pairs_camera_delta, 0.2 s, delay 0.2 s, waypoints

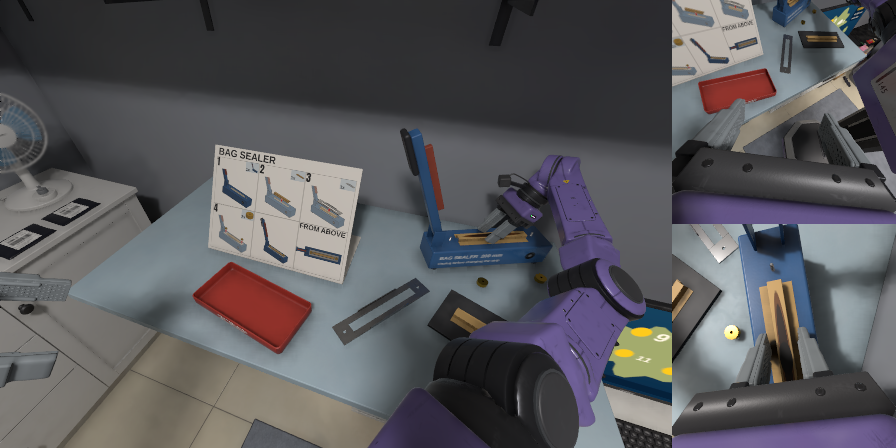R 411 25 770, -50 68 54, -8 -65 75, 36. L -315 108 311, 69 22 69, 50 54 -68, 94. Base. Camera 1452, 0 -76 -65

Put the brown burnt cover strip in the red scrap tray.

R: position x=+0 y=+0 z=+0 rotation rx=-0.1 ry=-0.7 rz=-0.3 grip=-27 | L: position x=+0 y=+0 z=+0
